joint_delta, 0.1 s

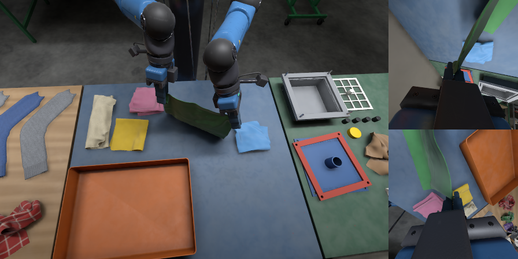R joints -30 -5 117 -12 -95 -45, 425 -68 213, 34 -4 -94, 90 -30 33, 6. L joints -21 1 105 -30 -90 -87, 505 172 208, 40 38 -83, -91 30 -30, 6. Torso joints 841. Base. Camera 738 10 704, -39 5 -92, 0 100 6

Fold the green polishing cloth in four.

R525518458511519481501 L504527447507517503501 B500500500
